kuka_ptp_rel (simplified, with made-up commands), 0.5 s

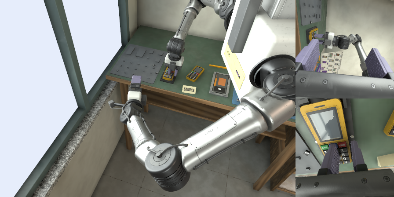R joints 21 76 -71 132 44 -66 -6, 243 -345 897, 0 0 -100, -93 36 0, 27. L joints 67 25 -105 92 20 31 132, 445 -81 1045, -12 -99 0, 0 0 100, 94. Torso joints 469. Base. Camera 433 661 1787, -3 -67 -74, -100 4 1

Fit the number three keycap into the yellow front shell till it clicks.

R: PTP_REL {A1 0.05, A2 0.15, A3 0.04, A4 0.05, A5 0.24, A6 0.03, A7 -0.15}
R: GRIP(16.7)
L: PTP_REL {A1 -0.05, A2 0.03, A3 0.00, A4 0.07, A5 0.00, A6 -0.05, A7 -0.04}
